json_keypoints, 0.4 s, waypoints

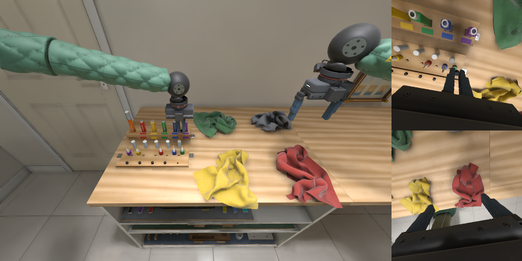R 537 -400 260, 0 0 -100, 0 -100 0, 110. L 646 45 123, 0 0 -100, -3 -100 0, 10. Base. Camera 146 -6 532, 77 -2 -64, -3 -100 0
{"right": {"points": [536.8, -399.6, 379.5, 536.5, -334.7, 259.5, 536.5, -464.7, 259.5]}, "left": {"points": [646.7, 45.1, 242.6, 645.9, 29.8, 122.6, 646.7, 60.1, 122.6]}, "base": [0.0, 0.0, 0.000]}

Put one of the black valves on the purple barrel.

{"right": {"points": [536.4, -399.6, 379.8, 536.3, -334.7, 259.7, 536.3, -464.7, 259.8]}, "left": {"points": [722.5, 32.0, 271.8, 722.7, 21.6, 151.8, 723.2, 41.6, 151.8]}}
